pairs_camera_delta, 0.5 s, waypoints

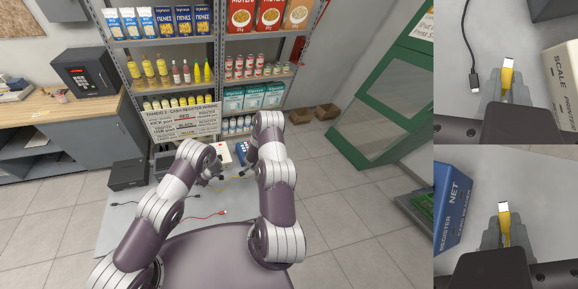R 254 156 923, 37 36 85, 59 62 -52, 15. L -114 213 868, -48 49 72, 20 -75 64, 15. Base. Camera 878, 0 -66 -75

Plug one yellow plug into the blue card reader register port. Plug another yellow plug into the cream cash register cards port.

R: position x=-8 y=+9 z=-19 rotation rx=-0.1 ry=-13.6 rz=-16.1 grip=-15 | L: position x=+69 y=-7 z=-12 rotation rx=-0.1 ry=+14.0 rz=+15.9 grip=-15 | base forward=+0 left=+0 turn_left=+0.0
